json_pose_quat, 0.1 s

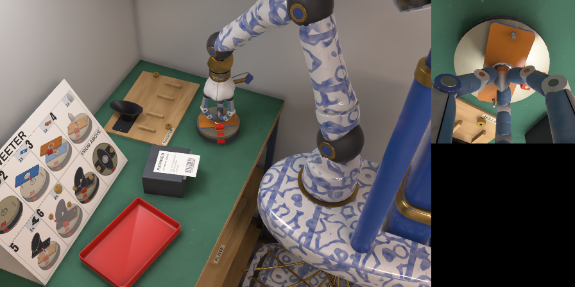R 424 -123 886, 0 1 -100, -22 98 1, 16, tips 0 -17 147, 13 7 146, -13 9 146. Base. Camera 27 888 1946, 25 -63 -74, -92 -39 1
{"arm": {"position": [0.424, -0.123, 0.886], "rotation": [0.001, 0.111, -0.994, -0.004], "gripper": 0.016, "thumb": [0.000, -0.017, 0.147], "index": [0.013, 0.007, 0.146], "middle": [-0.013, 0.009, 0.146]}, "base": [0.000, 0.000, 0.000]}

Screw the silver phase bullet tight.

{"arm": {"position": [0.425, -0.122, 0.885], "rotation": [0.000, -0.159, -0.987, -0.004], "gripper": 0.001, "thumb": [0.000, -0.005, 0.141], "index": [0.002, 0.000, 0.140], "middle": [-0.001, 0.000, 0.139]}}
